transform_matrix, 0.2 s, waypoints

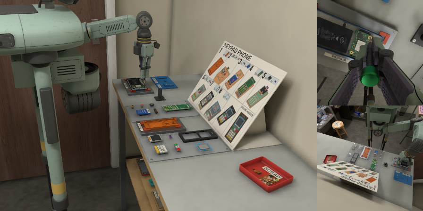R 571 256 933, 0 0 -100, 23 -97 0, 6. Base. Camera 26 -1025 1420, 40 81 -42, 90 -43 3
matrix: 0.974 0.226 -0.001 0.571 0.226 -0.974 0.004 0.256 0.000 -0.004 -1.000 0.933; gripper: 0.006
base: 0.000 0.000 0.000

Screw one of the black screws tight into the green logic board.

matrix: 0.957 -0.291 0.002 0.570 -0.291 -0.957 0.004 0.259 0.000 -0.004 -1.000 0.930; gripper: 0.000
